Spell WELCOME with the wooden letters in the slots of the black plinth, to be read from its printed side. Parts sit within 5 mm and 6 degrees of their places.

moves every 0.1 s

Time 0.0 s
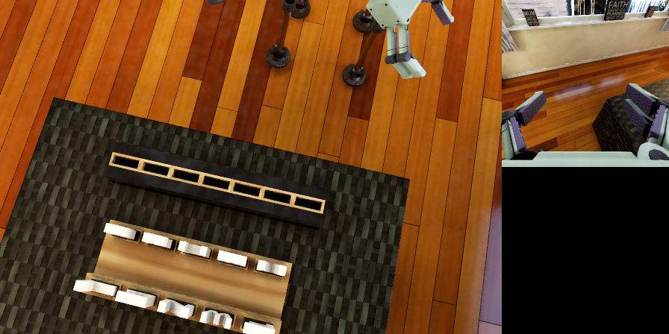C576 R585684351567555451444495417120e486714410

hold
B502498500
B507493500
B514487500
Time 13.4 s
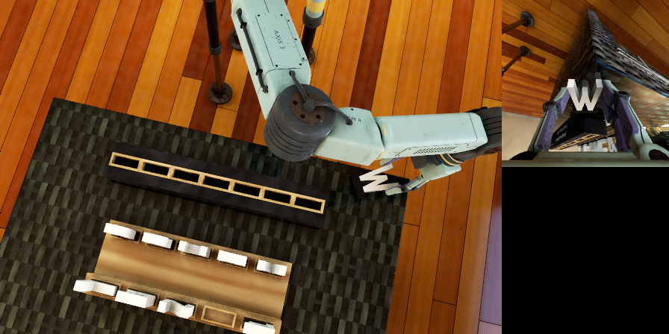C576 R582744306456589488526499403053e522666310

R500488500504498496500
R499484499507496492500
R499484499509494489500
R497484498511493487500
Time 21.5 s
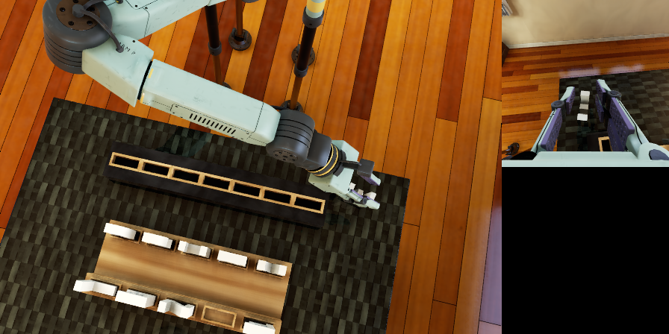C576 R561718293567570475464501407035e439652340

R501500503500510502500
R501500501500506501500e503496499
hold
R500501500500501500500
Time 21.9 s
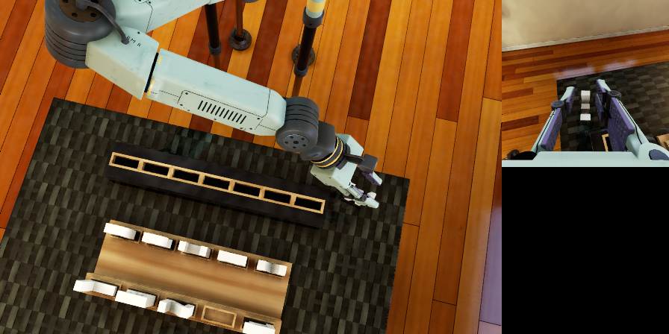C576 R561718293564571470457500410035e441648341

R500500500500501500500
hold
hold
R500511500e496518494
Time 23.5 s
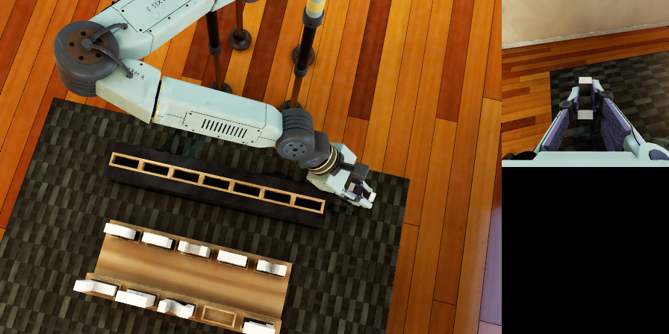C576 R561732293563571469456500410017e439663335

R498480499500498500500
R491467498500495500500e489488516
R482458497500492500500e480499523
R469459496500491500500e472513529
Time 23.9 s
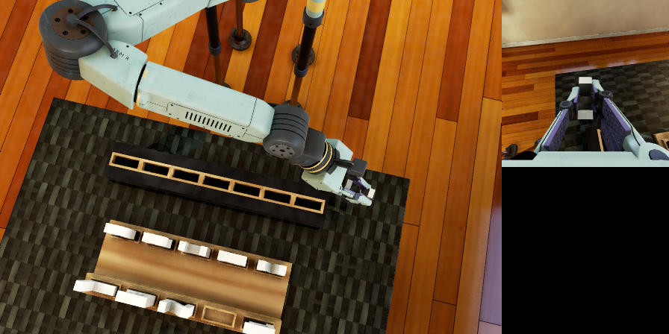C576 R558720293565571472461500408017e435659341

R460466495500490500500
R455482494500490499500
R457497494501490499500
R468508495501493500500
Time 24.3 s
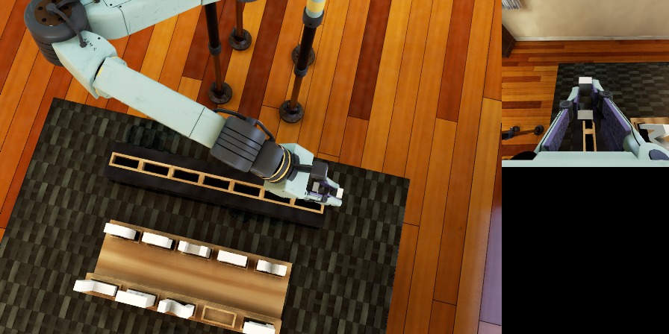C576 R539712290569570483476500403017e424671353

R483514497
R493513498500499501500
R497509499
hold
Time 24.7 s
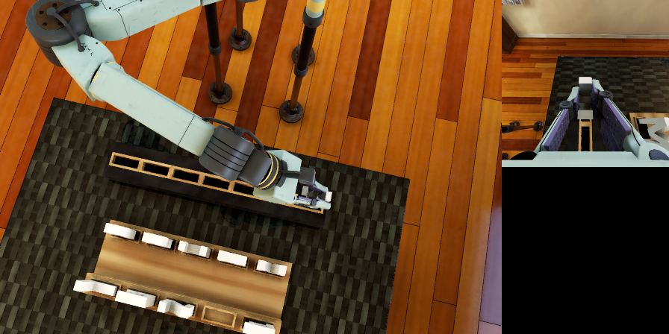C576 R536716290569571484477500403017e422676355

R500502500
hold
hold
R500506500
R500513500499500499500
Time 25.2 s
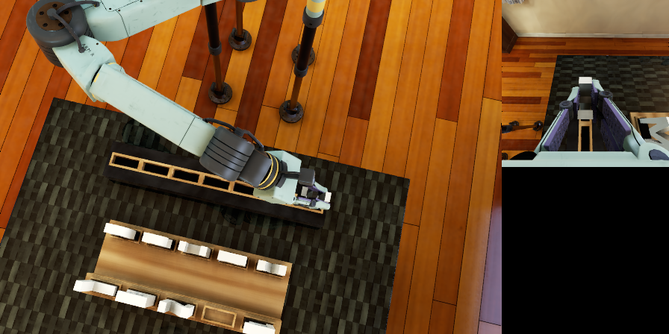C576 R536718290569571484477500403017e422677355

R500517500
R500516500
R500512500
R500511500
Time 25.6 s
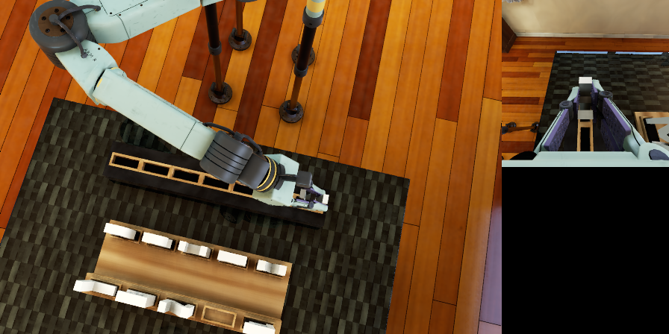C576 R536724290569570484477500403017e422680355

hold
hold
R500500500
hold
R500500500500500500511
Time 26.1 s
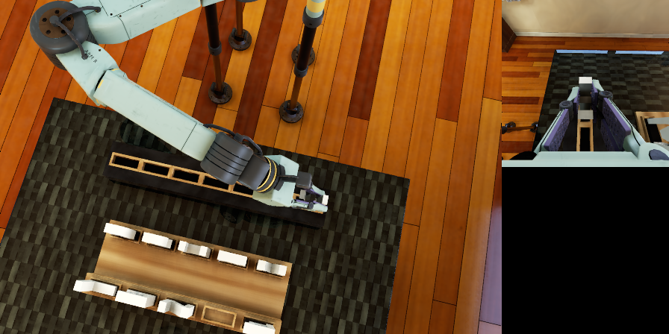C576 R536725290569570483477499403017e422681355

hold
hold
hold
hold
hold
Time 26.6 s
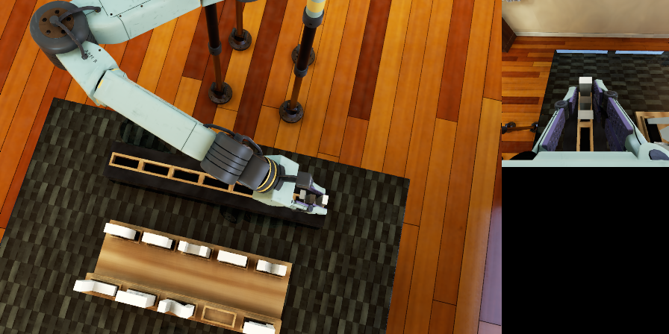C576 R536725290569570483477499403028e422681355

R500491500500500500508
R500482500500501500500
R499477500501505500500
R498476501501509500500
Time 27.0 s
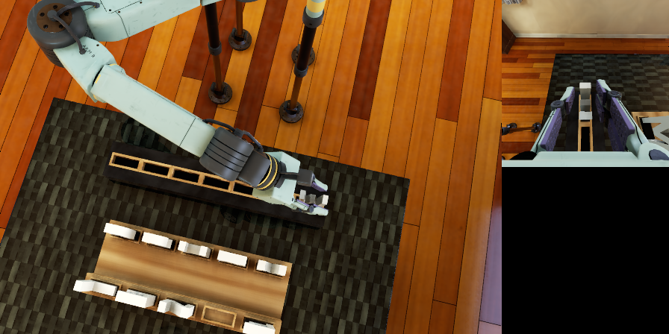C576 R535719290569570482475500403036e422677356

R497474500501514500500
R494473500501517500500
R491474499501519500500
R487474499500520499500
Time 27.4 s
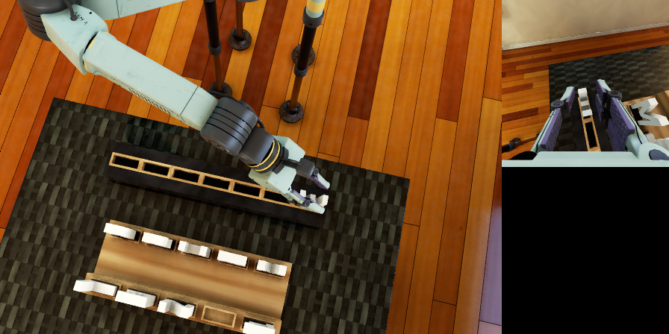C576 R534709290564571470456501410036e421662362

R483476497500520499500e501467526
R479480496501520500500e498484521
R476484494501520500500e495500516
R475486493501520499500e495501515
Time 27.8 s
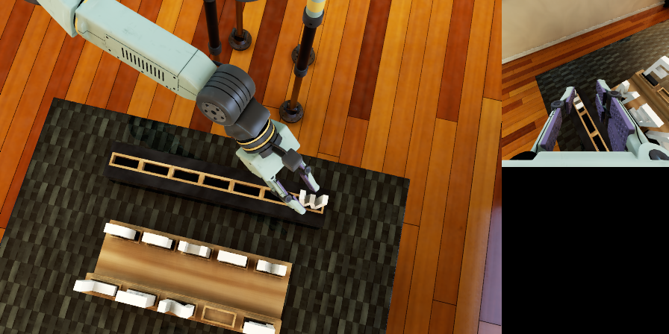C576 R525699288551571451430502429036e421654371

R474488491501520499500e496503511
R473490491501520500500e498499509
R472492490501520500500e499497508
R472493490501520500500e499500504
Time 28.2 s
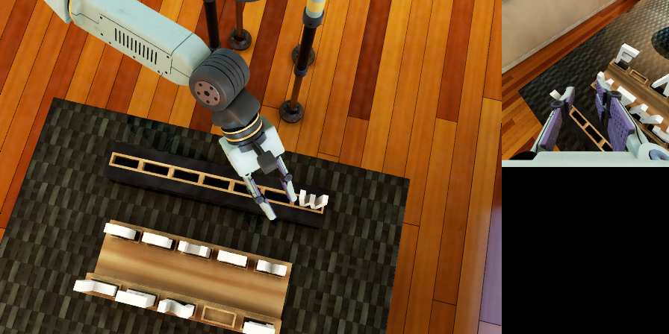C576 R513695284536571440412503452036e419653376

R473494490501520500500e500497503
R472495489501520500500e502493503
R472495489501520500500e501499498
R472496489501520500500e501501494
